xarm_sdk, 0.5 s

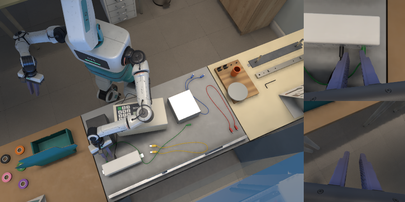R 409 -332 210, 42 -11 -90, 13 -98 18, 24. L 587 245 81, 29 29 -91, 81 -57 8, 24. Base. Camera 594 563 1458, -31 -14 -94, -38 93 -1
right.set_servo_cartesian([409.2, -332.0, 210.3, 168.8, -23.5, 12.2])
right.set_gripper_position(160)
left.set_servo_cartesian([586.5, 245.4, 81.4, 175.0, -24.0, 56.9])
left.set_gripper_position(160)
base.move(0.0, 0.0, 0.0)

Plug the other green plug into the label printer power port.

right.set_servo_cartesian([409.3, -332.0, 210.3, 168.8, -23.5, 12.2])
left.set_servo_cartesian([526.6, 298.9, 104.3, 164.0, -15.0, 95.3])
